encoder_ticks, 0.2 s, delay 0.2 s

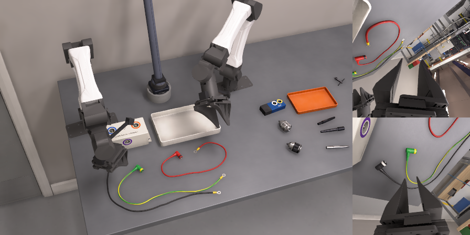R joints -4 -5 118 53 80 45, 333 -256 87, 23 16 -96, 70 66 28, 26. L joints 54 -18 137 13 126 -23, 332 120 127, 83 -15 -54, 52 56 64, 42. Camera 1168 -429 1273, -61 27 -75, 38 93 2
2007,1995,3395,2653,2955,2558,26,2660,1840,3604,2196,3476,1791,42

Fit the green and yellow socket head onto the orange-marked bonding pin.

2009,2032,3438,2628,2925,2753,26,2810,2006,3526,2080,3564,1688,42
